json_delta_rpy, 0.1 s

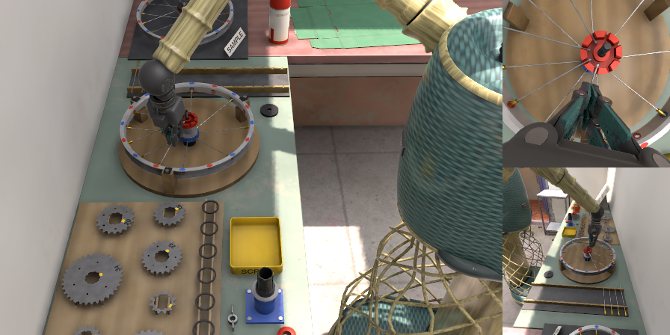R 778 -118 103, -4 -19 -98, -98 20 0, 1. Base. Camera 375 949 1130, 12 -69 -72, -98 -18 0

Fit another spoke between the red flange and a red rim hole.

{"arm": {"position": {"x": 0.0, "y": -0.6, "z": -1.7}, "rotation": {"roll": 0.3, "pitch": -0.2, "yaw": -0.1}, "grip": 0.00}}
